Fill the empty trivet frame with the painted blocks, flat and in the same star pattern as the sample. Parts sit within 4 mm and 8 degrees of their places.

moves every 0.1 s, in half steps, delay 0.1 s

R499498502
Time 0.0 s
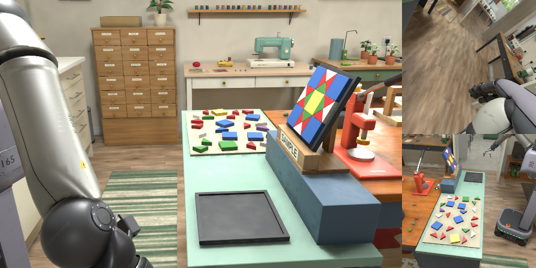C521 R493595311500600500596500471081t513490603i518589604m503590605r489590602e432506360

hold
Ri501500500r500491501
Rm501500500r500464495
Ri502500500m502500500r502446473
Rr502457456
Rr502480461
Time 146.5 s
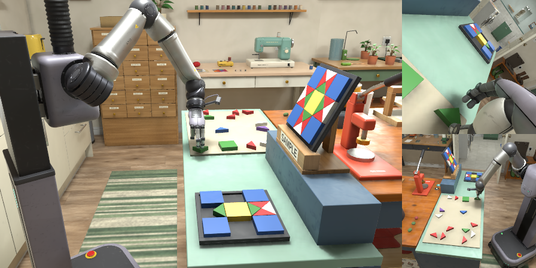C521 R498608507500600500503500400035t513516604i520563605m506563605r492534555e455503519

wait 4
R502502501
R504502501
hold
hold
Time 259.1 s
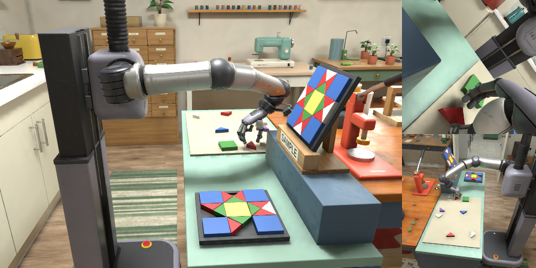C521 R544608515500600500401500486035t513515604i520563605m505563605r492533555e511543483

hold
R499512504t500504500i500496500m500496500
R498522503t500505500i500495500m500495500
R498522503i500495500m500495500
Rt500504500i500495500m500495500
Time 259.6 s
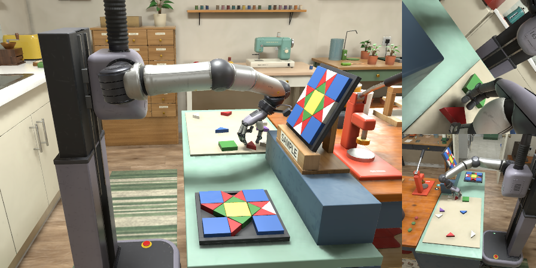C521 R544610515500600500401500486029t513518604i520560605m505560605r492533555e511544483

Rt500504500i500495500m500495500
Rt500504500i500495500m500495500
R501502503t500502500i500495500m500495500
Rt500502499i500499499m500499499
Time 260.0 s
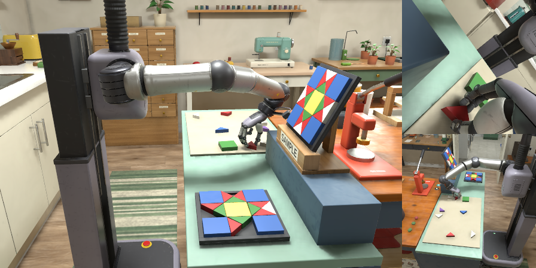C521 R544611515500600500401500486021t513522605i520555605m505555606r492533555e511545483

Rt500507498i499498499m500498498r500500499
Rt501512497i499497499m500496498r500500497
Rt501512497i499496499
Ri499495498m500495498
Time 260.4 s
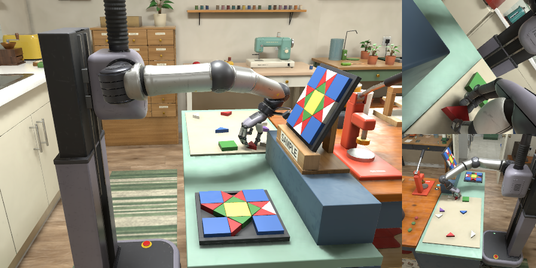C521 R544611515500600500401500486019t513523604i520554605m505554605r492534554e511545483

R501496503i499494499m500494498r500500498
R501486503r500500498e499492470
R497470498500502500500i499494499r500500498e498482457
R488454489500508500500
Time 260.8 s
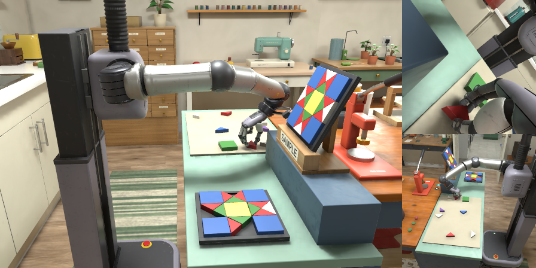C521 R544611515500600500401500485018t513523604i520554606m506554605r492534551e511544483

R472446471500516500500r500500498
R452446450500528500500
R432458423500542500500
R413476401500554500500r500501499
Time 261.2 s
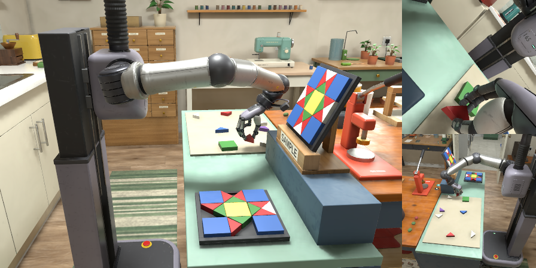C521 R538601509501600500400501497018t513523604i520554606m506554605r492534549e509535467

R401490383499562502500
R398498373499566502500
R402500368501568503500r500501499
R409500364502570501500e341534326
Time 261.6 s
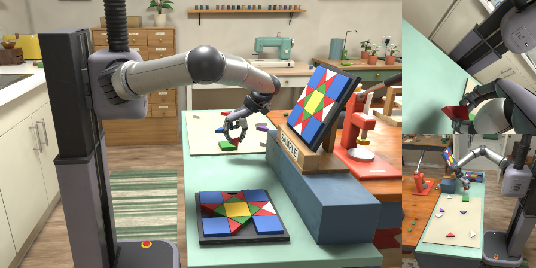C521 R525599491501600499404501527018t513523604i520554606m506554605r492534548e499530444

R421502358502572501500e319562343
R433502354500572500500e314594371
R447504349499572502500r499501499
R457504344499570502500
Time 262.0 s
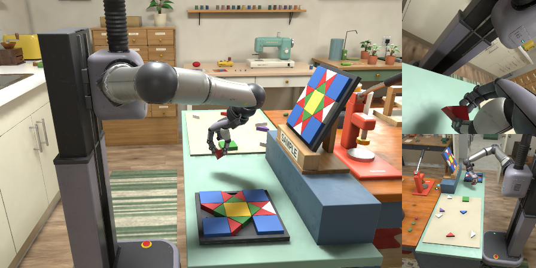C521 R511598467501600500423501564018t513523604i520554606m506554605r492535547e472537418

R470506340499570502500
R479506337499570502500
R487508340499568504500
R494514345498564503500
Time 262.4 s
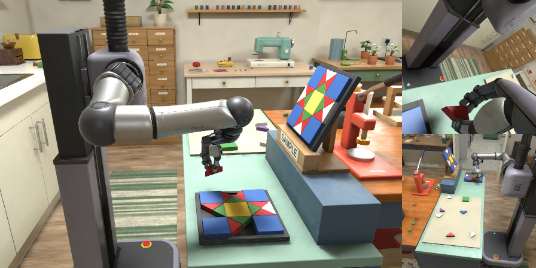C521 R506599436502600501460500592018t513523604i520554606m506554605r491536547e443558410

R498524362498556503500
R499536390499544502500
R499540424499530502500
R499534456497518501500
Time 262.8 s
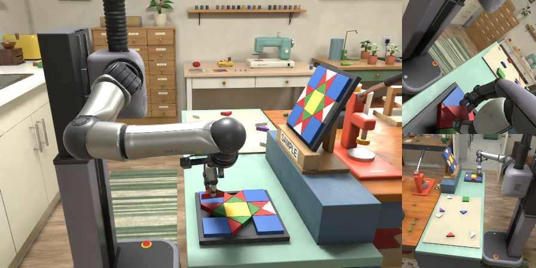C521 R506602416500600501488499599018t513523604i520554606m506554605r491536547e439562411

R499522480
R499512494
hold
hold
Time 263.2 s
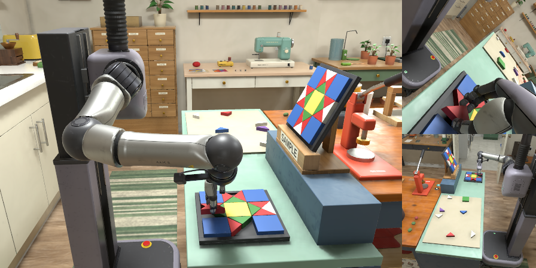C521 R506606409500600500496500600018t513523604i520554606m506554605r491536547e439562411

hold
hold
hold
R497500508
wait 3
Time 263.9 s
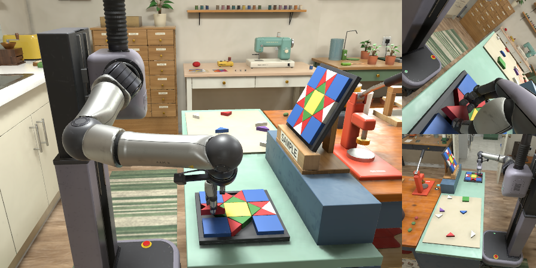C521 R506606409500600500496500600018t513523604i520554606m506554605r491536547e439562411

hold
R498504506
R498508506500498500500
R498512506
R499512504
R501512503502498501500
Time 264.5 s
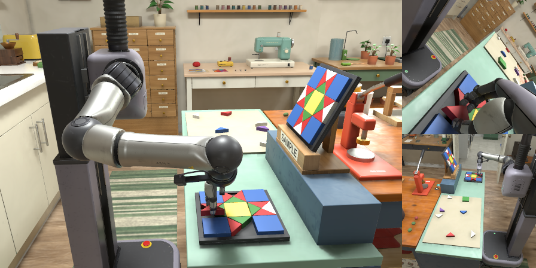C521 R506607410500600500496500600018t513523604i520554606m506554605r491536547e439562411

R503508502
R502506504
hold
hold
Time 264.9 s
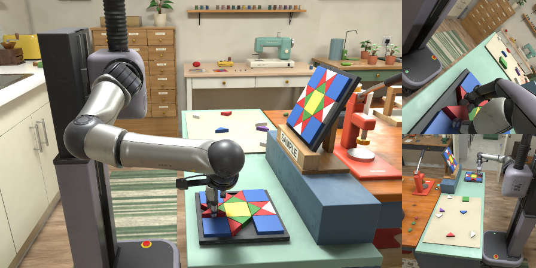C521 R506609409500600500495500600018t513523604i520554606m506554605r491536547e440561410

hold
R499500504t500505499i500497499m500497499
Rt501500500i500499500m500499500
R498498506t500499500i500502500m500502500
Rt500498500i500503500m500503500
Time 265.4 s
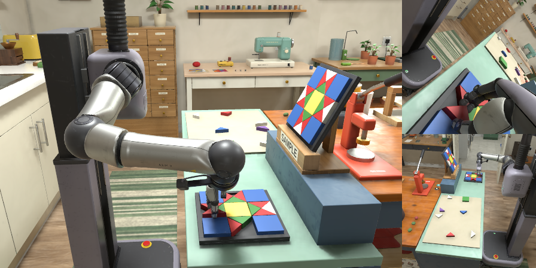C521 R506609409500600500495500600020t513522604i520554606m506554605r491536547e440561410

R497490505t500497500i500504500m500504500
R498480506t500493500i500508500m500508500r500499502
R500464517500496500500t500495500r500499504
R504454532499490502500r500499504
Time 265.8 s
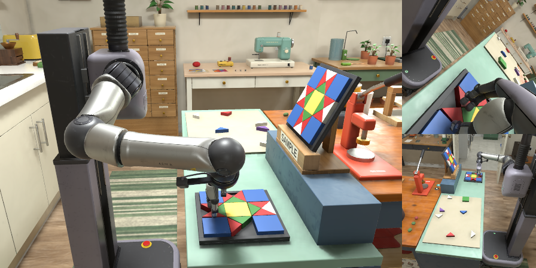C521 R506606409500600500495500600031t513517604i520561606m506561605r491536548e440561410

R513452562500482500500t499499500r501499505
R519458591500472500500r501499504
R526474623500462500500r500499504
R531488645500454500500
